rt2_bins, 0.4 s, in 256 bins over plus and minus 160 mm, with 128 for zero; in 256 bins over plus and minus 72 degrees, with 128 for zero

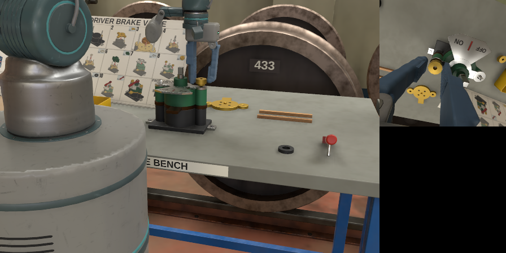R 453 -246 991, 0 0 -100, 22 98 0, 34. Camera -670 -273 1251, 94 3 -33, 4 -100 1

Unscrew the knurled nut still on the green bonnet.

0 137 120 128 129 128 39 158
